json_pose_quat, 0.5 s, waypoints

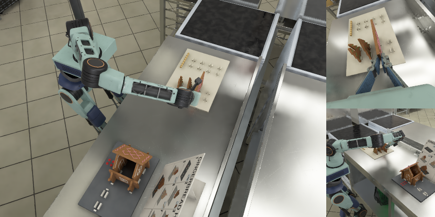R 614 40 80, 0 68 -74, 100 0 0, 7. Base. Camera 804 -742 1092, -24 52 -82, 91 42 0
{"arm": {"position": [0.614, 0.040, 0.080], "rotation": [0.259, -0.658, -0.659, -0.255], "gripper": 0.007}, "base": [0.000, 0.000, 0.000]}

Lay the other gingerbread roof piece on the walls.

{"arm": {"position": [0.610, 0.029, 0.108], "rotation": [0.252, -0.666, -0.649, -0.268], "gripper": 0.000}}
